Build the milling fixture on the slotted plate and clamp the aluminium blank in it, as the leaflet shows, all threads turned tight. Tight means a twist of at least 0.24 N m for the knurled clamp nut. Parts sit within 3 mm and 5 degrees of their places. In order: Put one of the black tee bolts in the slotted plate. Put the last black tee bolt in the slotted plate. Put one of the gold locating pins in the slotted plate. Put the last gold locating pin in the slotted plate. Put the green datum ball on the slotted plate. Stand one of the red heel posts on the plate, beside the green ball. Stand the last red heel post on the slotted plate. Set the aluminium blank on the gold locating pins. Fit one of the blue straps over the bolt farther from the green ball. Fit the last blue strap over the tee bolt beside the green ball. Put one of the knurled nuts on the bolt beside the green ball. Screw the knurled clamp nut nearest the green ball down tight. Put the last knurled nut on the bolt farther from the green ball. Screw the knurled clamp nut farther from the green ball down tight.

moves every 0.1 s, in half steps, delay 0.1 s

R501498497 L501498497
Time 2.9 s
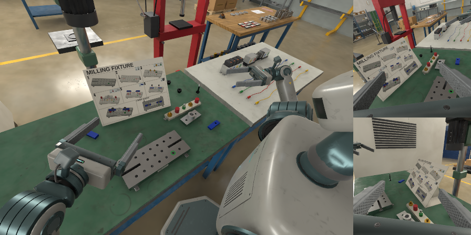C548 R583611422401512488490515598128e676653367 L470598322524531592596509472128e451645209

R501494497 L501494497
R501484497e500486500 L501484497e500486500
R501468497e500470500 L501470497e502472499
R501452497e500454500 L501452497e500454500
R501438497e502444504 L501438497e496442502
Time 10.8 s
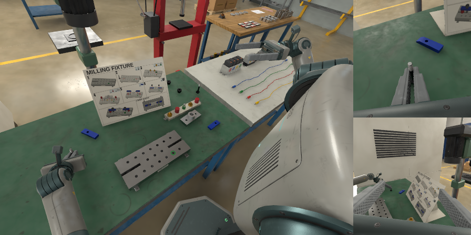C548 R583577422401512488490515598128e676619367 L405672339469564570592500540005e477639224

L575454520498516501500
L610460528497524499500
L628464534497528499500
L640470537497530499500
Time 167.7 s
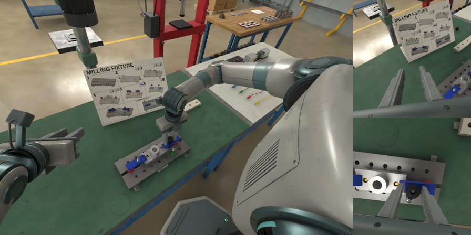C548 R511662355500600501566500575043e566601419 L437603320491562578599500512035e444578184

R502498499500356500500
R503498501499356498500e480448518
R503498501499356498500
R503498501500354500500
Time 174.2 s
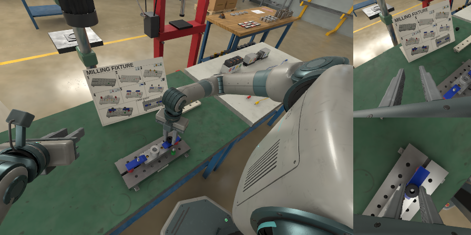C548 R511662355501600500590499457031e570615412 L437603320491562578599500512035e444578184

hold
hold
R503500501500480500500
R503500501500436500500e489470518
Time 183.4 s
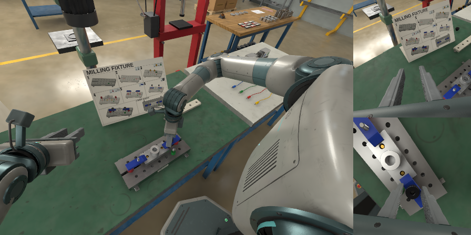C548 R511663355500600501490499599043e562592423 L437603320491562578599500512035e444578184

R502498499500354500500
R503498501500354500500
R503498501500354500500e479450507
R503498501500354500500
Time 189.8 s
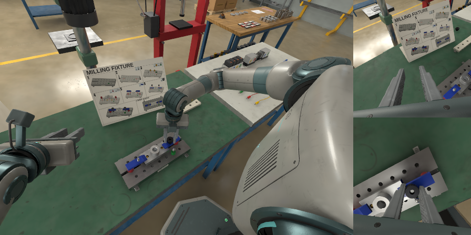C548 R512663355500600500600500503031e569610415 L437603320491562578599500512035e444578184

hold
R499500498500500500511
hold
hold
hold
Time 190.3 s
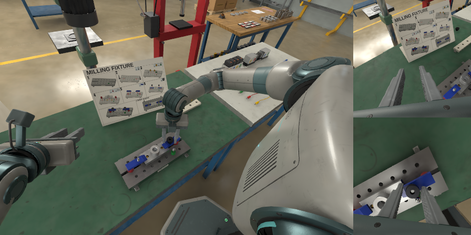C548 R511663355500600500600500502042e569610415 L437603320491562578599500512035e444578184

hold
hold
R503498501
hold
R503498503
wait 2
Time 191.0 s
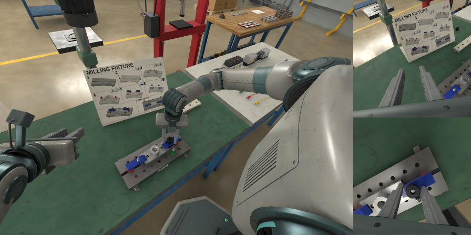C548 R511663355500600500600500502042e569610415 L437603320491562578599500512035e444578184

hold
hold
R503498501500456500500 L503482501
R503498501500412500500 L503462501
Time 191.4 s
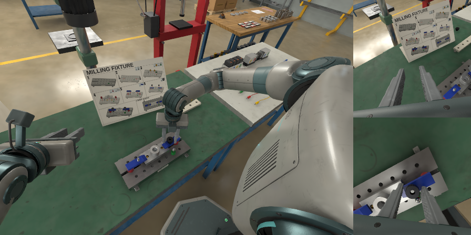C548 R511663355500600500600500507042e569609416 L437603320491562578599500512035e444578184

R503498501500378500500e485452525 L503434501
R502500499500366500500 L504412500
R502498499500362500500 L504394500
R503496501500368500500 L504388500
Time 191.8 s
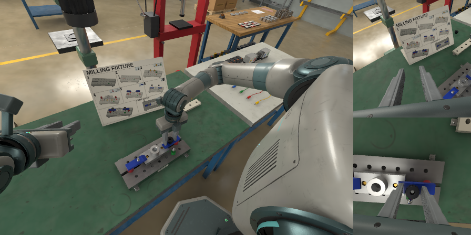C548 R511663355500600501571499571042e566602419 L437591320490562578599500512035e442573186

R503480501498406501500 L503394501
R504462505498446501500 L503408501
R506444522498472501500 L502426499
R508436547500476500503e519442535 L504444498e491470513
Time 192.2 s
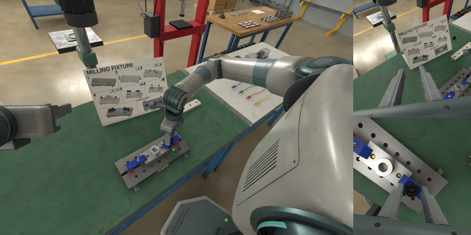C548 R511658356500600500535500594042e565595422 L437575320490562578599500512035e439566189

R514446577500470500500e548434546 L504464498
R517460604500462500504 L504480500
R519474621500456500500
R520484629500454500505
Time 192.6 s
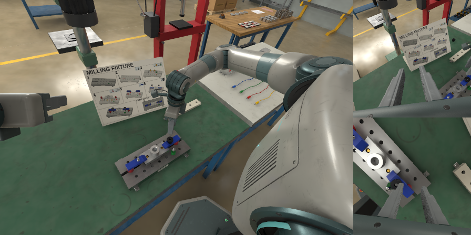C548 R513651371500600500516500599046e575585430 L437571320491562578599500512035e439563189

R519488632500452500500
R521492631500452500500
R518494630500452500500
R520498629502452499503
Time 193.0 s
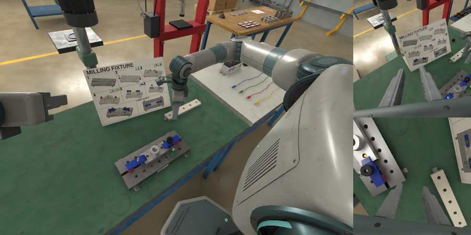C548 R516650393500600499489501599047e590577435 L437571320491562578599500512035e439563189

R518500630503450501500
R520502629503450501500e555468510
R520504629501450502500e547470507
R518506630500452500503
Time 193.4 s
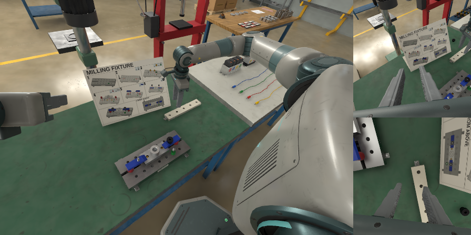C548 R519650414500600500462500593050e600572437 L437571320491562578599500512035e439564189

R518508630500452500500
R518512630502452499500
R520516629503450501500
R518518630503450501503
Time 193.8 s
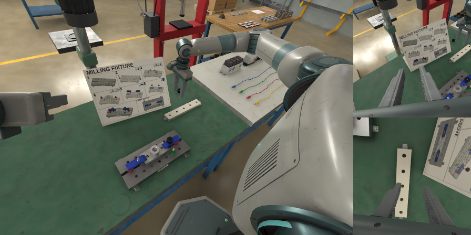C548 R521652435500600499439501579053e605570437 L437571320490562578599500512035e439563189

R520522629503452501500
R518528626503452501500
R518534620503454501500
R515540610502458499500
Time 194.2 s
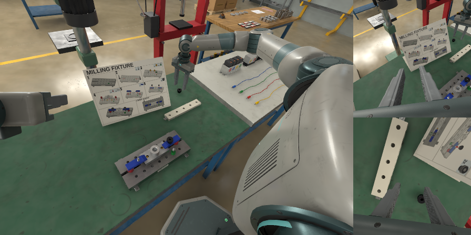C548 R524657457500600500420500560056e605570437 L437571320490562578599500512035e439563189

R513544591502466499500
R510546570502472499503
R506544546503482501500
R504540527503488501500
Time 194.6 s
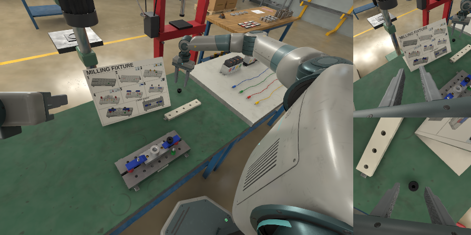C548 R526665470500600500411500545059e601573437 L437571320490562578599500512035e439563189

R503526512
R502514504
hold
hold
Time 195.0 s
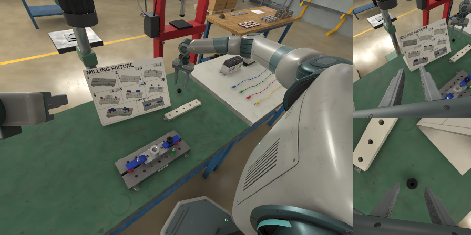C548 R526668472500600500410500543059e600575436 L437571320490562578599500512035e439563189

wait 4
R501496497
R500496496 L500498496
hold
R500496496
hold
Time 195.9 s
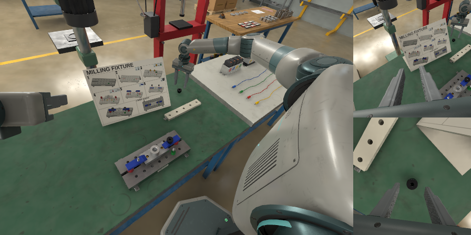C548 R526668471500600500410500543059e600575436 L437571320491562578599500512035e439563189

hold
R501514497500500500494
R501530497500500500487
R501548497
R502554499500500500494
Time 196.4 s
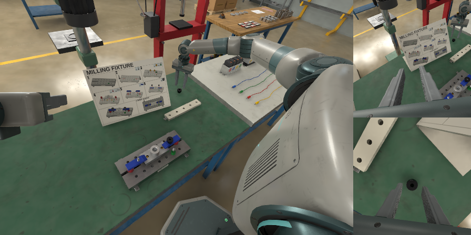C548 R526671471500600500410500543046e599577436 L437571320490562578599500512035e439563189

R502550499
R501540497
R501526497
R501512497
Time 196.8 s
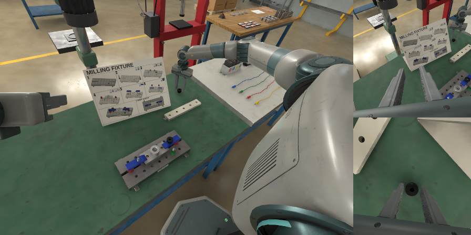C548 R526679471500600500410500543040e596581435 L437571320490562578599500512035e439563189

hold
hold
R501498497500500500460
hold
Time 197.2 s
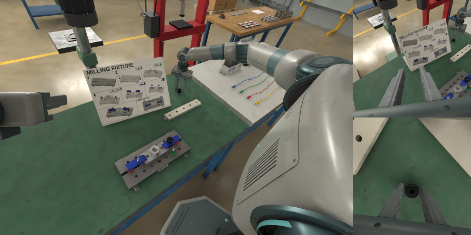C548 R526681471500600500410500543040e596581435 L437571320490562578599500512035e439563189

hold
hold
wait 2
R501480497
R502458495
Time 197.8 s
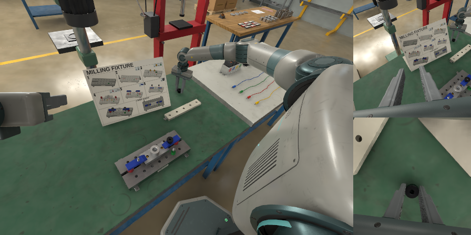C548 R526680471500600500410500543031e596581435 L437571320490562578599500512035e439563189

R503428488501496502500e519458513
R503406472500492500500e530448513
R504394447500484500500e541446512
R503394421498476501500
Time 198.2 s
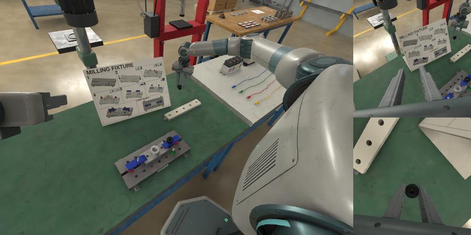C548 R526667468500600501408499539031e602573437 L437571320491562578599500512035e439563189

R502404400497468499500
R502416385497462499500
R499430373499458498500
R495440366499456498500
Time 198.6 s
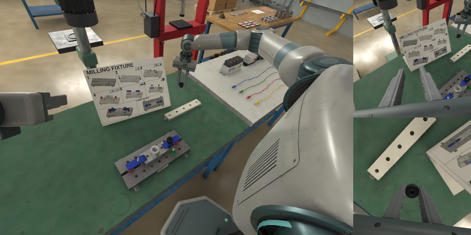C548 R526653451500600501402500521031e609567438 L437571320491562578599500512035e439563189

R491452361497454499500
R486458359497454499500
R482466356497452499500
R478472356498452501500
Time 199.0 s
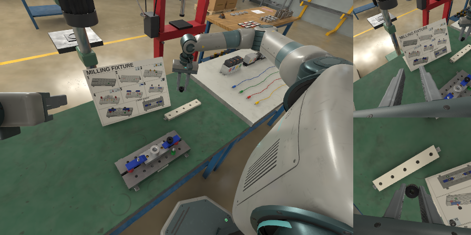C548 R524646429500600501400500495031e608566438 L437571320491562578599500512035e439563189

R473478356500450500500e439504502
R470482358500450500500
R466486359499450498500
R462490361497452499500
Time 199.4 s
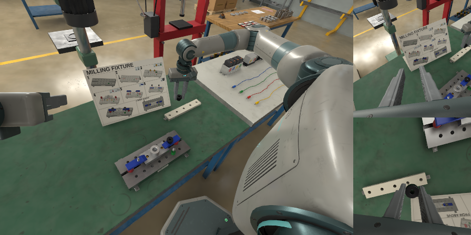C548 R519643406500600501406500467031e597567438 L437571320490562578599500512035e439564189

R459492363497452499500
R453496365498452501500
R450498367500450500500
R446502369500450500500
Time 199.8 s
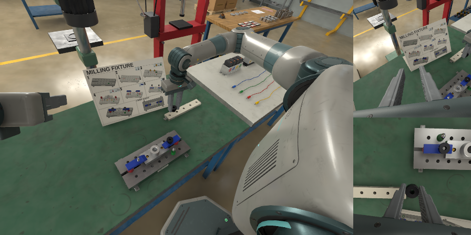C548 R512643384500600500418500443031e579571435 L437571320490562578599500512035e439563189

R441504368498452501500e365518455
R438508370498452501500
R434510372498452501500
R431512375498452501500
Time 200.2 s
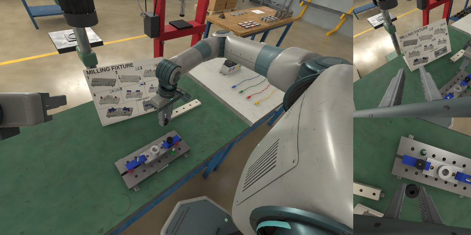C548 R501644362500600500437500422031e557574426 L436571320490562578599500512035e439563189

R429516379501452502500
R426520382499454503500
R425524389499456503500
R430528400498460501500
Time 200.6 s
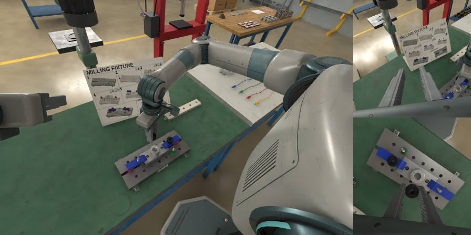C548 R489647343500600500460500409031e537578413 L436571319490562578599500512035e439563189

R439530416500466500500
R451532432501472502500
R466534454499480503500
R480534472499488503500
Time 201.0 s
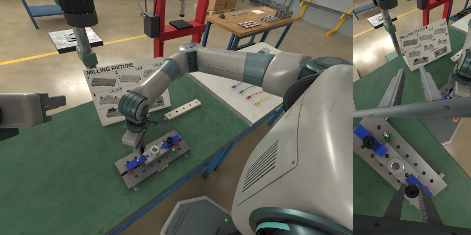C548 R480653331501600500476501403031e526580402 L436571319491562578599500512035e439563189

R491524486
hold
hold
hold
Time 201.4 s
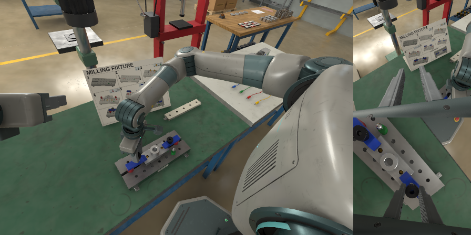C548 R478656329500600500478500402031e525582400 L436571319491562578599500512035e439563189

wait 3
R503498503
hold
R503498503
hold
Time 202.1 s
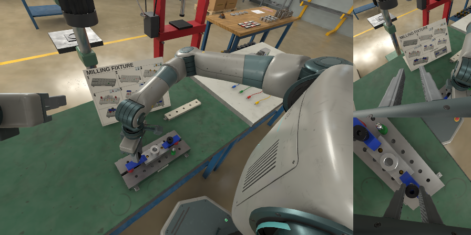C548 R478656329500600500478500402031e525582400 L436571319491562578599500512035e439563189

hold
R503502503500498500500
R505504502
R505508502
R504508500
R503508501
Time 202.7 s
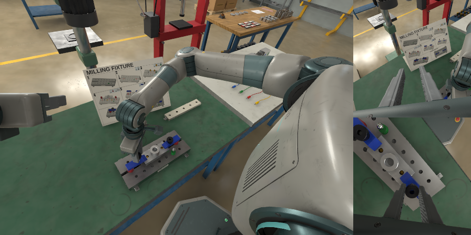C548 R479657329500600500479500402031e525583400 L436571319491562578599500512035e439563189

R503508501
hold
hold
hold
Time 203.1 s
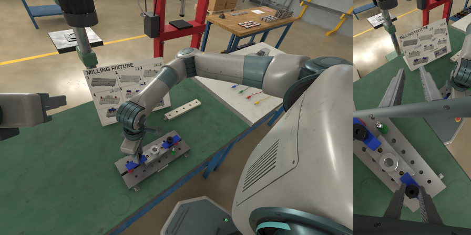C548 R478659329500600500479500402031e525584400 L436571319491562578599500512035e439563189

hold
R503506501
R503514501500508500500
R503514501500544500500
R502508499500586500500
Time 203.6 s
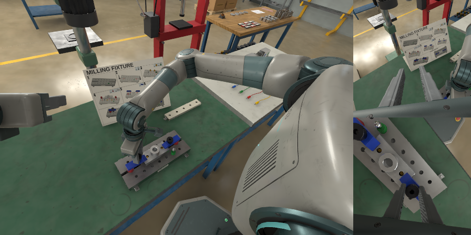C548 R478661329500600500473500404031e526585400 L436571319491562578599500512035e439563189

R503502501500618500500
R503502501500632500500
R503502501500636500500
R503502501500638500500
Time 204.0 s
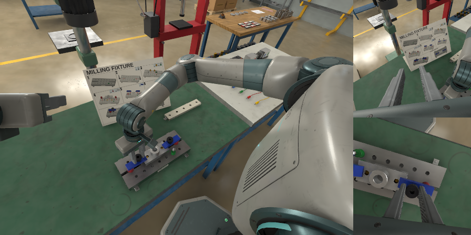C548 R478661329500600500418500443031e528591399 L436571319491561578599500512035e439563189

R503502503501640502500
R503502503501640502500
R503502503501640502500e519556480
R503502503500640500500
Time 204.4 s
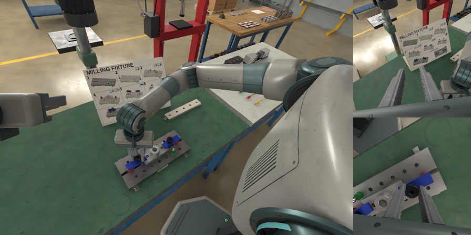C548 R478661329500600500401500517031e530599396 L436571319491562578599500512035e439563189

R503502503500640500500
R503502501500640500500
R503502501500640500500
R503502501500640500500e521560464
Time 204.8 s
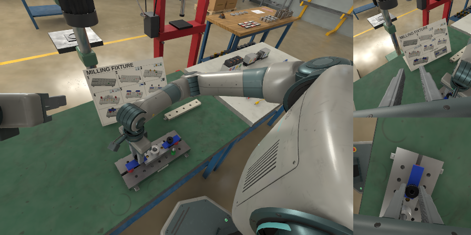C548 R478661329500600500442500582031e534607393 L436571319491562578599500512035e439563189

R504502500500640500500
R504502500500640500500
R504502500500638500500
R504502500500636500500e516546462
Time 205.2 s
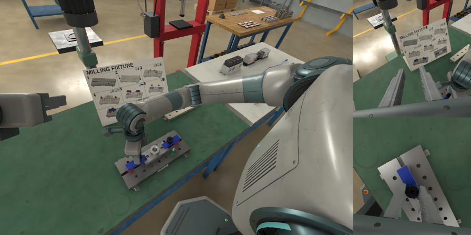C548 R478661329500600500516500599031e537617386 L436571319491562578599500512035e439563189

R504502500500634500500e512532473
R504502500500634500500e505514487
R504502500500634500500e501502497
R504502500500634500500e501506493
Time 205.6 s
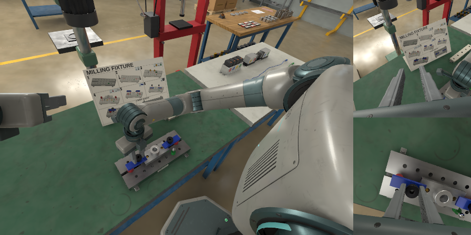C548 R478661329500600500580500561031e539621383 L436571319491561578599500512035e439563189

R503502501500632500500e500506496
R503502501500632500500
R503502501500606500500e506520480
R504502500500568500500
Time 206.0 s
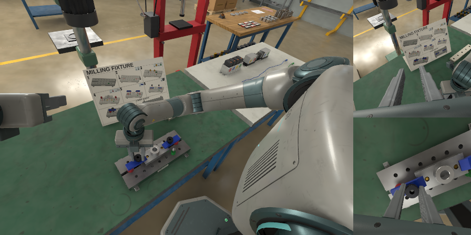C548 R478661329500600500600500494031e539623381 L436571319491562578599500512035e439564189

hold
hold
hold
hold
